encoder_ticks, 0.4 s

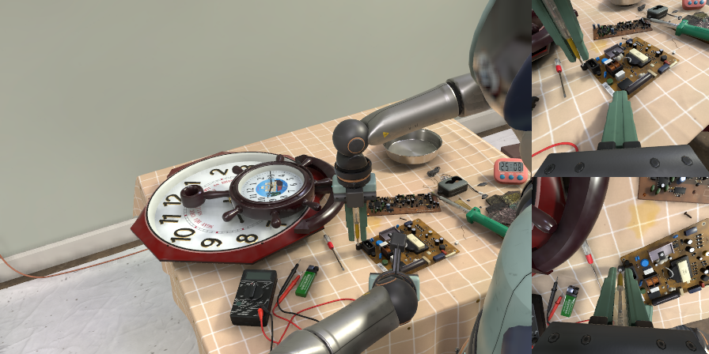R joints 89 74 -101 108 -94 79 106, 391 -366 563, -1 0 -100, -94 -33 1, 12. L joints 73 -14 -113 87 19 -33 -110, 299 -301 537, 21 -80 -56, -97 -25 0, 0. Torso joints 26. Camera 115 408 1247, 44 -72 -53, -89 -44 -14
3065,2885,896,3277,981,2949,3249,12,2875,1887,762,3043,2259,1677,792,0,26

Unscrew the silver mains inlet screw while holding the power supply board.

3065,2880,889,3270,984,2943,2601,0,2874,1882,754,3033,2270,1679,790,0,26
